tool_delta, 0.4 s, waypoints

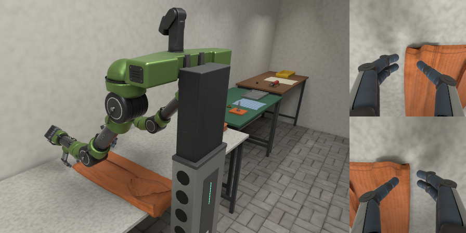R -415 822 1527, -7 100 -5, 51 8 86, 38, tips 0 -28 146, 12 27 147, -12 27 147. L -575 820 1310, 2 100 8, 68 -8 73, 37, tips 0 28 146, 12 -27 147, -12 -27 147. Base. Camera 1670, 1 36 93, 100 -3 0

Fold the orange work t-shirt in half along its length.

R499503525502498502500t500500500i500500500m500500500 L499496524499497499501t500500500i500500500m500500500 B500500500
